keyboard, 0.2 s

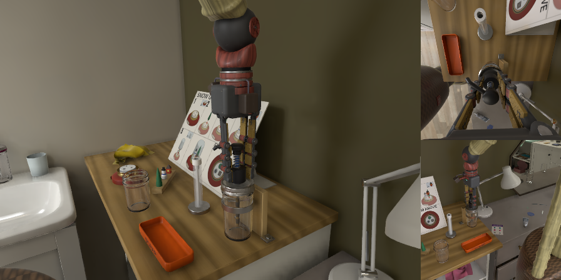R 49 224 536, 0 100 -1, 84 0 54, 33. Camera 382, -1 28 96, 100 3 0

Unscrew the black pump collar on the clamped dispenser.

> q24 x33
